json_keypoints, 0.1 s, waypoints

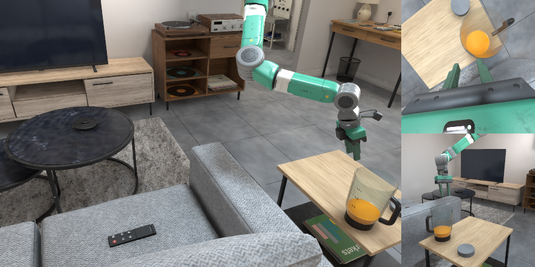R -95 560 790, -30 18 -94, 34 94 7, 40. Base. Camera 776 1142 1363, -37 -78 -50, -91 40 4
{"arm": {"points": [-58.5, 538.9, 902.2, -105.0, 531.9, 787.8, -84.7, 588.1, 791.8]}, "base": [0.0, 0.0, 0.000]}

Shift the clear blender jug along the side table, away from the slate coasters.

{"arm": {"points": [-73.6, 545.7, 897.7, -120.0, 538.8, 783.2, -99.7, 594.9, 787.2]}}
